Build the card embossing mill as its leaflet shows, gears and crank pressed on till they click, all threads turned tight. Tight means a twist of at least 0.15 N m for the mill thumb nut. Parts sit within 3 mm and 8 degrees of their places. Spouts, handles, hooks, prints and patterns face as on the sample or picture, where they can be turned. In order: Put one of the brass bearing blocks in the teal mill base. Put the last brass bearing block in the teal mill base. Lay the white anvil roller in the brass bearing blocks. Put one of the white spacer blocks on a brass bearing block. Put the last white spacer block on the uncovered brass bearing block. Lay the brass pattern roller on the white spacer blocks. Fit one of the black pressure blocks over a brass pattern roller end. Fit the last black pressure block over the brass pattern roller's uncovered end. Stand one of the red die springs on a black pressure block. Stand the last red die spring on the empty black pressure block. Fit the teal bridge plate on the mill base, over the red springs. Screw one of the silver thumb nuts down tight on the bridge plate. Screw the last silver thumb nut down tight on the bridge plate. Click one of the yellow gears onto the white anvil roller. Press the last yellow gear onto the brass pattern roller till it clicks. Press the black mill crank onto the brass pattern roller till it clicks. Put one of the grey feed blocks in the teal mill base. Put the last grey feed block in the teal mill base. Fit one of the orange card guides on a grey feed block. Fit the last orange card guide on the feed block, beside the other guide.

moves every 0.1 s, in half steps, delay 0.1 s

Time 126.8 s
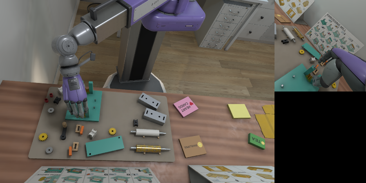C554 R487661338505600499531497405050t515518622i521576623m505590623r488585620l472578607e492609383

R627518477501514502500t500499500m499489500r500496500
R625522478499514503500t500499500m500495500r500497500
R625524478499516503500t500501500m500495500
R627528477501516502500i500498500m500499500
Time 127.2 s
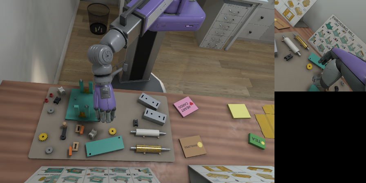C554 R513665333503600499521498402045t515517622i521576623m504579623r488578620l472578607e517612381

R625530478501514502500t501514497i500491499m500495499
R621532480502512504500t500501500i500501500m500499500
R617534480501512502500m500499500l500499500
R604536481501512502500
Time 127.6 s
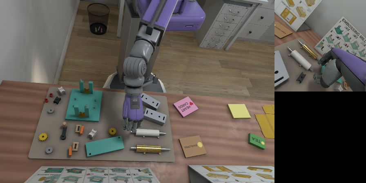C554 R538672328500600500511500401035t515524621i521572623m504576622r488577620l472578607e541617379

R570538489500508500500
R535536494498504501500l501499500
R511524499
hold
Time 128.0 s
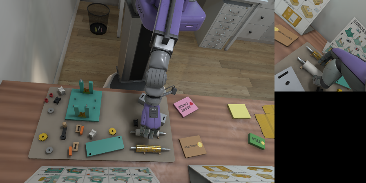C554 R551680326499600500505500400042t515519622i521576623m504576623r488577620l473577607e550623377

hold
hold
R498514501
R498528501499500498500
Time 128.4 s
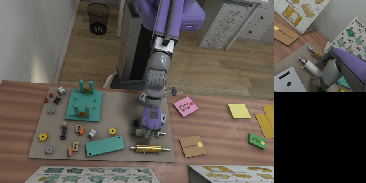C554 R551680326499600500505500400042t515519622i521576623m504576623r488577620l473577607e550623378

R498532501
R498524501
R500516500
hold
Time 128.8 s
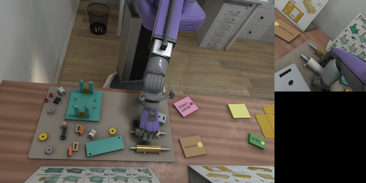C554 R551687326500600499505499400042t515519622i521576623m504576623r488577620l473577607e550628377

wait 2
Rt500504500i500497500m500497500r500496500l499491501
Rt500505500i500496500m500495500r500495500l499490501
Rt500505500i500496500r500495500
Rt500505500i500496500m500495500r500494500l500495500
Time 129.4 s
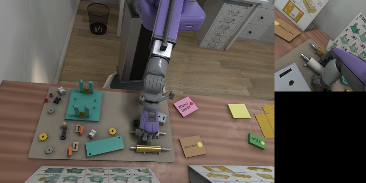C554 R551687326500600499505499400037t515522622i521574623m504574623r488574620l472570608e550629377

Rt500504500i500496500m500495500r500494500l500494500
Rt500504500i500496500r500494500l500494500
Rt500505500i500496500m500495500r500494500l501494500
Rt500505500i500496500m500495500r500494500l501494499
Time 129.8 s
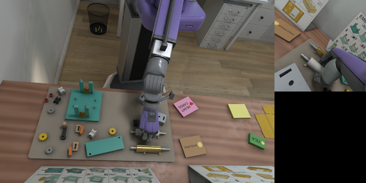C554 R551687326500600499505499400026t515527622i521569623m504568623r488567620l472562608e550629377

Rt500501499i500499500m500499500r500499500l500497500
Rt502519493i500492498m500496498r500495499l500505500
Rt504535483i500482495m501491496r500494498
Rt507545473i499475491m501486494r501491497
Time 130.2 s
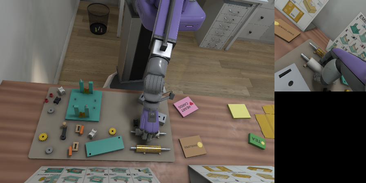C554 R551687326500600499506499400023t515529622i521567623m504567623r487566620l472562608e550629377

Rt506543474r501490497
Rt506542475i499474491m500485494l500499500
Ri501473491
hold
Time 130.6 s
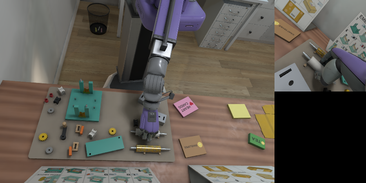C554 R551687326500600499506499400020t516531621i518567622m504566623r487566620l472564608e550629377

hold
R490480507502494499500
R477458511503486501500
R449438522503470501500
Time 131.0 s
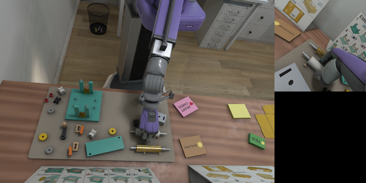C554 R550685327500600500509500400020t517531621i522567623m503566623r488564620l472564608e547625378

R424430532505456502500t503541475
R409428537507446501500
R404428540508440503500
R398434542509438505500
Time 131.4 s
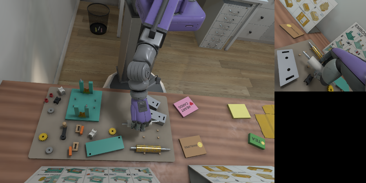C554 R535671333498600504540504408020t518531621i522567623m503565623r488563620l472564608e527613378

R397440545509436505500
R395448546509434505500t502541475
R395458546507436505500
R394468546506436508500
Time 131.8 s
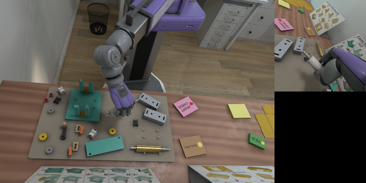C554 R514659342492600506576510436020t518531621i522567623m503565623r488563620l472564608e504603375

R395476546506434508500t501541476
R395486546507434510500
R399496544504436509500
R407510542504442509500
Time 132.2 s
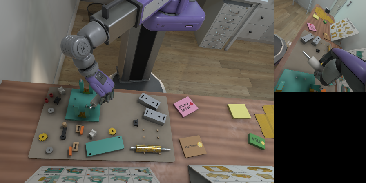C554 R492655351484599504596516476020t517531621i522567623m503566623r488564620l472564608e486600372

R422526535503452507500
R452538521503470505500
R482542509
R499528503
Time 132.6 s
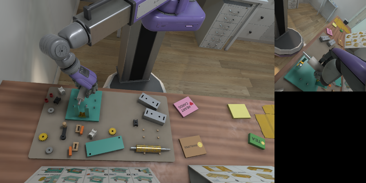C554 R478661357480598499598520504020t517531621i522567623m503566623r488564620l472564608e478606371

hold
hold
Rt501541476r501491497
R500500500500498500500
R500506500501492502500
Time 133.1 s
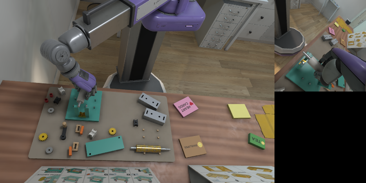C554 R479664357480598500598520504020t517531621i522567623m503566623r488564620l472564608e478607371

R501514497501486502500
R501530497503486501500
R500546500
R501556502500498500500t500541477
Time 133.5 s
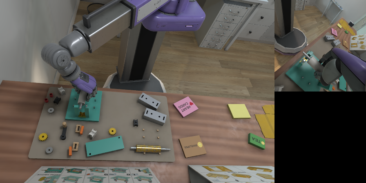C554 R478669357479598500597521513020t516531621i522567623m503566623r488564620l472564608e478612369

R501554502
R500542500
R501530502
R503520501
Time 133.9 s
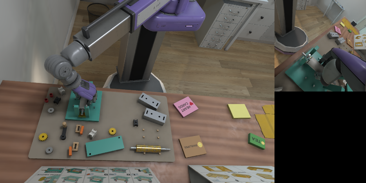C554 R478679357479598499597521513020t515530622i522566623m503566623r488565620l472564608e478620369

R503514501
R500508500
hold
hold
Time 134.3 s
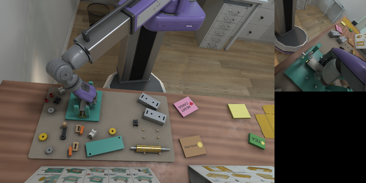C554 R478681357479598499597521513020t515530622i522566623m503565623r488565620l472564608e478622369

R501502502
hold
R500498500
hold
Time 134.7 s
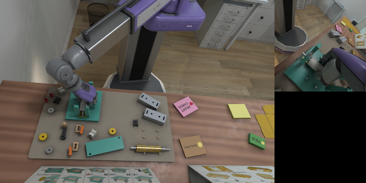C554 R478681357479598499597521513020t515530622i522566623m503565623r488565620l472564608e478622369

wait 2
Rt501531485i499482494m501490496r501493498
Rt500510497i500495499m500497499r500498499
Rt500499500i500501500m500501500r500501500
Rl500501500
Rt499500500i500501500m500501500r500501500l500502500
Rt499500500m500501500r500501500
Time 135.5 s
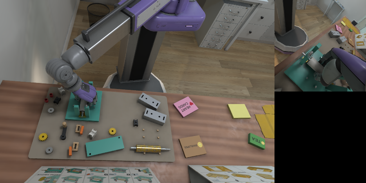C554 R478681357479598499597521513025t515528622i522568623m503567623r488566620l472564608e478622369

Rt499498499i500503500m500503500r500504500l500505500
Rt500492499i500508500m500507500r500508500l501508500
Rt500491500i500511500m500508500r500508500l501509499
Rt500494500m500505500l500509499
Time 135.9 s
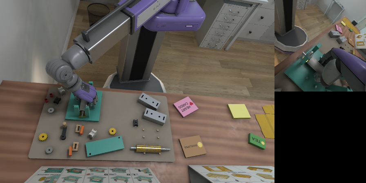C554 R478681357479598499597521513034t515524621i522574623m503572623r487571620l473570608e478622369

R500494500t500499501i500502500m501501500l499505499
R501476502t500501500i500498500l499502500
R501456502i499496500
R501434502i500496500
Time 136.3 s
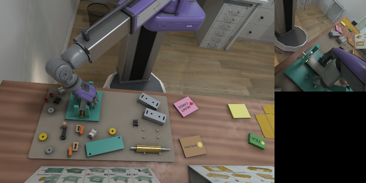C554 R478678357479598499597521513041t515520622i521578623m504575623r487575620l472577607e478618369

R500422500
R503432501i500498500
R503450501
R500474500
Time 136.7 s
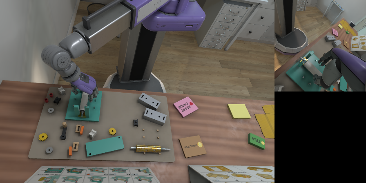C554 R478665357479598499597521513038t515521622i521574623m504574623r487575620l472576607e479607369

hold
hold
hold
Rt506502501i500497500m500509500r500510499l500494500
Rm500519501r500519500l500482500
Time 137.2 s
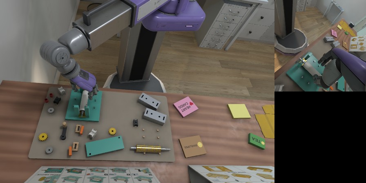C554 R478663357479598499597521513038t515521622i521574623m504574623r487575620l472576607e478606369

Rm500520501r500520499
Rm500520499r499520497l503483498
Rm500520497r498519495l505485496
Rm500520496r498519494l506485495
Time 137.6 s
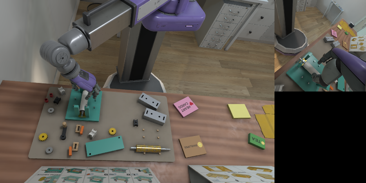C554 R478663357479598499597521513045t520523623i521571623m504595624r487596619l473559607e478606369

Rm500520494r498519492l505486494
Rm500519492r498518491l504490495
Rm500519491r498517489l503494496
Rm500518489r498516488l502496497
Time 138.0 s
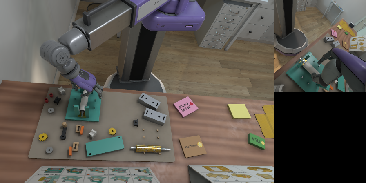C554 R478663357479598499597521513059t521523623i521571623m504623616r484622609l480540600e478606369

Rm500515490r498514488l501497497
Rm500512491r499510491l501497497
R503496496m500508494r499507493l501498497
R508490479498510496500m500506496l501498497
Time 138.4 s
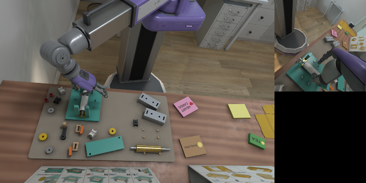C554 R478663357479598499597521513068t521523623i521571623m504641604r482639596l482536597e478606369

R512482456499520494500m500505496l501498497
R520474426499534489500m500505495l501497496
R527470403498544486500t500501499l501497496
R531478390494552483500m500503497l500498496
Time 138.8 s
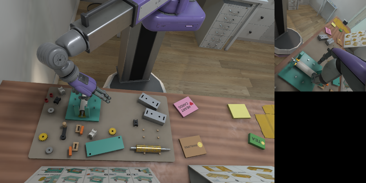C554 R482659345485599502599515496071t521523623i521571623m504648599r482641593l483534593e477603360

R532492382493556481500l500498496
R530520390492552484500l500498496
R526550406493544486500t500501500l501498495
R517580443494528492500l501498495
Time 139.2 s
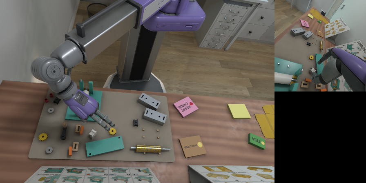C554 R487658325496600503593505463072t521524622i521571623m504650597r482641593l483531588e477605351

R508594479l501499495
R502584499l500499495
R501558502l500499495
R501530502t500499500l500499495
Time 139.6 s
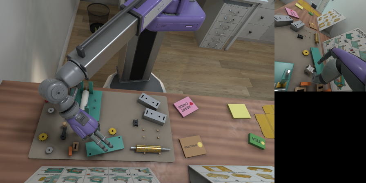C554 R490675317500600501588500452071t521525622i521571623m504650597r482641593l484529582e478621347

Rl500499495
Rl500499495
Rl500500495
R501500502l500500495
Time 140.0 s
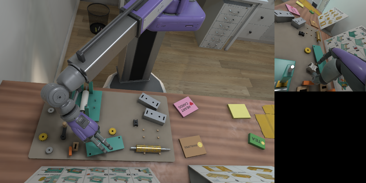C554 R490679317500600500588500452072t521524622i521571623m504650597r482641593l484528575e478624348

R501508502500502500500l500500495
R501516502l500500495
R501518502l499501495
R501514502l499501495
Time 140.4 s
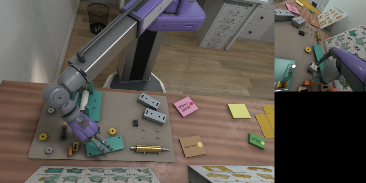C554 R490682318500600500587500451072t521524622i521571623m504650597r482641593l484528569e478627348

R501508502l499501496
hold
hold
hold
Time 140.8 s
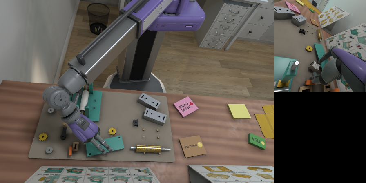C554 R490684318500600500587500451072t521524622i521571623m504650597r482641593l483529564e478628348

Rt500499500i501492500
Rt500516498i501488499
Rt500521497i500487498
Ri499483495
Rt501520493i498481494
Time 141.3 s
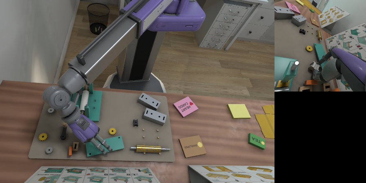C554 R490684318500600500587500451057t520535621i522563623m504650597r482641593l483529564e478628348

Rt501520493i498481494
Rt501521493
hold
Rt503519493
